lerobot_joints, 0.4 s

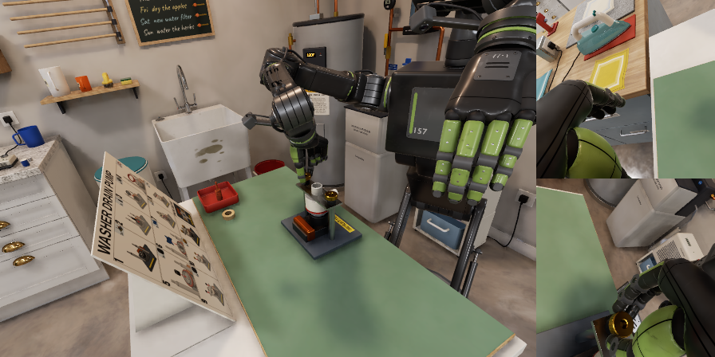R joints 118 32 -116 85 131 -114 -152, 418 -220 156, 1 2 -100, -94 -35 -2, 22, tips 15 27 124, 24 63 126, 6 64 126, -10 40 66, -21 39 60. L joints 101 24 -59 90 65 -108 56, 526 95 304, 0 0 -100, -100 0 0, 96, tips 15 12 123, 21 -106 124, 4 -106 125, -13 -107 122, -28 -104 102. Torso joints 405. Base. Camera 911 131 496, -62 -61 -49, -64 76 -12
{"right_j1.pos": 117.8, "right_j2.pos": 31.8, "right_j3.pos": -116.0, "right_j4.pos": 85.2, "right_j5.pos": 131.2, "right_j6.pos": -114.2, "right_j7.pos": -151.6, "right_grip.pos": 23, "right_thumb_x.pos": 15.0, "right_thumb_y.pos": 26.8, "right_thumb_z.pos": 124.4, "right_index_x.pos": 23.9, "right_index_y.pos": 62.9, "right_index_z.pos": 125.5, "right_middle_x.pos": 6.3, "right_middle_y.pos": 64.1, "right_middle_z.pos": 125.8, "right_ring_x.pos": -9.8, "right_ring_y.pos": 39.9, "right_ring_z.pos": 66.0, "right_little_x.pos": -21.5, "right_little_y.pos": 38.9, "right_little_z.pos": 59.5, "left_j1.pos": 100.9, "left_j2.pos": 23.7, "left_j3.pos": -58.9, "left_j4.pos": 90.0, "left_j5.pos": 64.9, "left_j6.pos": -108.2, "left_j7.pos": 55.5, "left_grip.pos": 100, "left_thumb_x.pos": 15.0, "left_thumb_y.pos": 12.0, "left_thumb_z.pos": 123.1, "left_index_x.pos": 21.1, "left_index_y.pos": -105.6, "left_index_z.pos": 124.2, "left_middle_x.pos": 4.0, "left_middle_y.pos": -106.2, "left_middle_z.pos": 125.3, "left_ring_x.pos": -12.6, "left_ring_y.pos": -106.9, "left_ring_z.pos": 121.5, "left_little_x.pos": -28.2, "left_little_y.pos": -104.4, "left_little_z.pos": 102.2, "t1.pos": 405.3, "forward.pos": 0.0, "left.pos": 0.0, "turn_left.pos": 0.0}

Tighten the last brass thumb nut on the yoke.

{"right_j1.pos": 117.8, "right_j2.pos": 32.8, "right_j3.pos": -117.1, "right_j4.pos": 83.3, "right_j5.pos": 135.3, "right_j6.pos": -112.2, "right_j7.pos": -144.1, "right_grip.pos": 5, "right_thumb_x.pos": 16.0, "right_thumb_y.pos": 34.7, "right_thumb_z.pos": 122.4, "right_index_x.pos": 23.2, "right_index_y.pos": 57.8, "right_index_z.pos": 123.9, "right_middle_x.pos": 6.4, "right_middle_y.pos": 58.4, "right_middle_z.pos": 124.0, "right_ring_x.pos": -9.8, "right_ring_y.pos": 40.9, "right_ring_z.pos": 65.0, "right_little_x.pos": -21.5, "right_little_y.pos": 38.9, "right_little_z.pos": 58.5, "left_j1.pos": 100.9, "left_j2.pos": 23.7, "left_j3.pos": -58.9, "left_j4.pos": 89.9, "left_j5.pos": 64.8, "left_j6.pos": -108.1, "left_j7.pos": 55.5, "left_grip.pos": 100, "left_thumb_x.pos": 15.0, "left_thumb_y.pos": 11.9, "left_thumb_z.pos": 123.1, "left_index_x.pos": 21.1, "left_index_y.pos": -105.6, "left_index_z.pos": 124.2, "left_middle_x.pos": 4.0, "left_middle_y.pos": -106.2, "left_middle_z.pos": 125.3, "left_ring_x.pos": -12.6, "left_ring_y.pos": -106.9, "left_ring_z.pos": 121.5, "left_little_x.pos": -28.2, "left_little_y.pos": -104.3, "left_little_z.pos": 102.2, "t1.pos": 405.4, "forward.pos": -0.1, "left.pos": 0.1, "turn_left.pos": 0.0}
